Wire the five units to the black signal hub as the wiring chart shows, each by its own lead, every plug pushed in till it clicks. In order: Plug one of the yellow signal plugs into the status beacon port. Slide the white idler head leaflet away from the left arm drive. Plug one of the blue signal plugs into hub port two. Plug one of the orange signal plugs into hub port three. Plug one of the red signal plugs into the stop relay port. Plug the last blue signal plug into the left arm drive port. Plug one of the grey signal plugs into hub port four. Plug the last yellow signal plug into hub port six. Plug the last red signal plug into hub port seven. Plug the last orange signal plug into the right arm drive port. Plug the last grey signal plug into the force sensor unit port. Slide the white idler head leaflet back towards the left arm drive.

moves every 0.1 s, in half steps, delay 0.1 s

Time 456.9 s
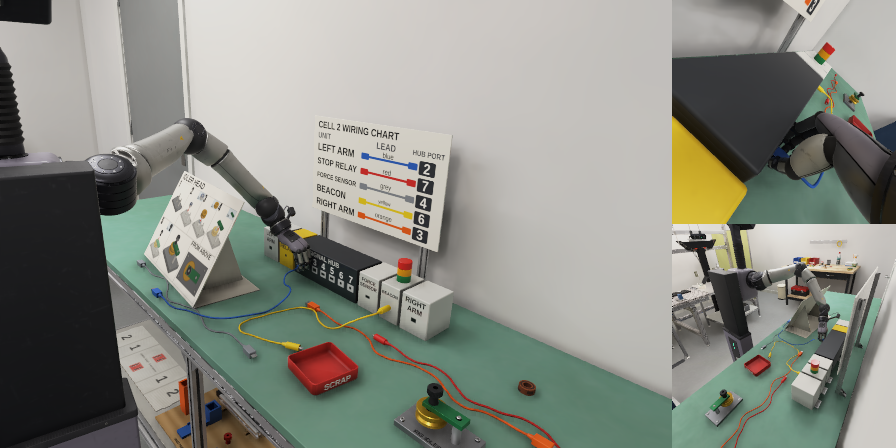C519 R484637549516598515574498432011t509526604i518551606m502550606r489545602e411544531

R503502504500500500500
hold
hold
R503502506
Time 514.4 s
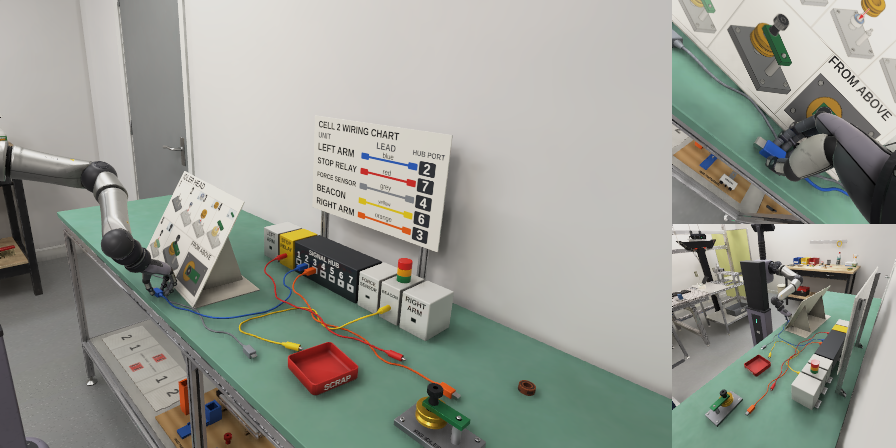C519 R388645517488598515575499566015t512526604i518551605m504556605r490553602e341578551

Rr500498499
Rt502515495m500497499
hold
hold
R496490499
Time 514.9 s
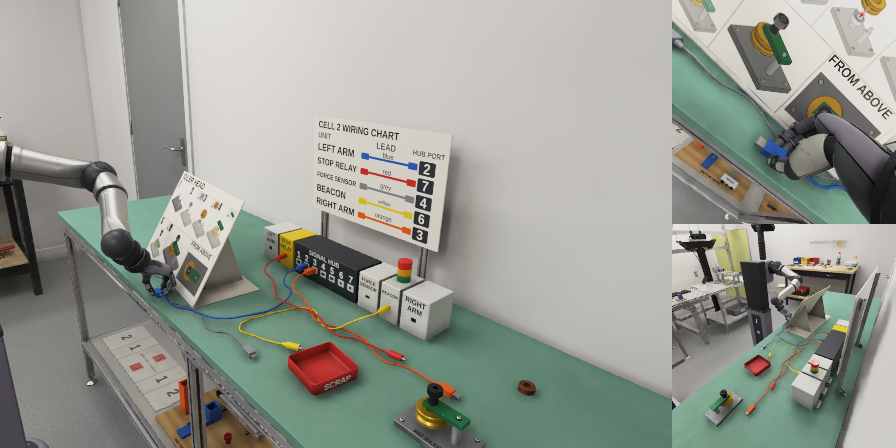C519 R388645516488598515576500565013t512527604i518551606m503554604r490552601e341578551

R496478499
R498458500
R498442500
R495434497499500494500
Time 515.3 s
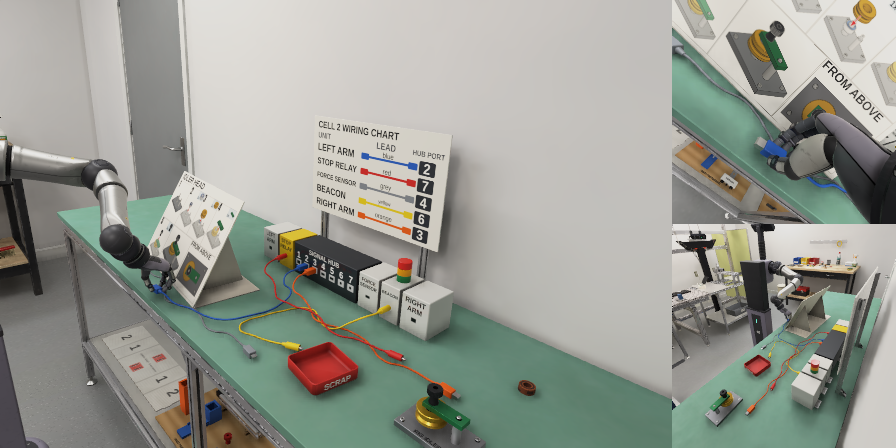C519 R388640516488598515576500565013t512527604i518551606m503554604r490551601e341575552

R490436492496500491500
R483446485493500483500
R478458480489500476500
R474468472486502468500
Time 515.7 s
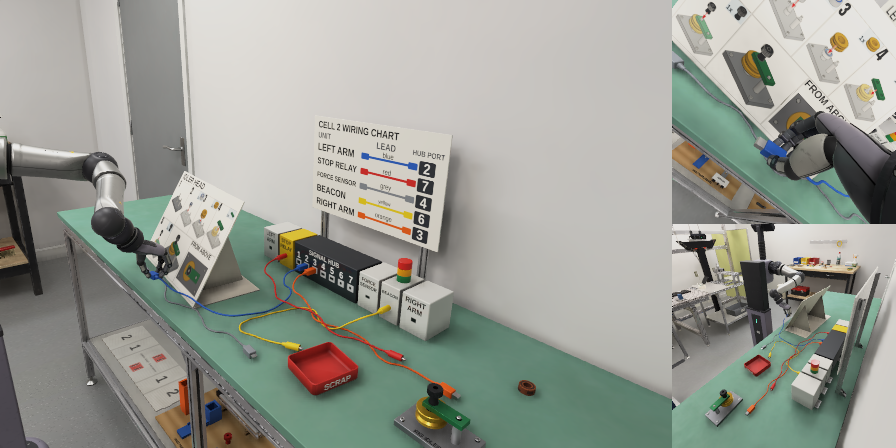C519 R387631514495599512576496565013t512527604i518551606m503554604r490551601e340572554

R472476469485502464500
R469480467483502463500
R469482467483502463500
R472484471484502466500
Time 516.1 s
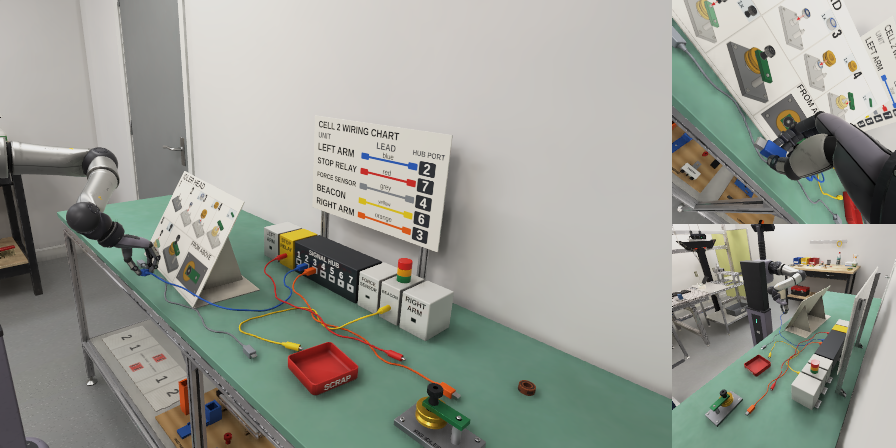C519 R382626508519598501574485565013t512527604i518551606m503554604r490551601e339569558

R474486472486502470500
R480488479490500478500
R485492486493500485500
R493496493497500493500
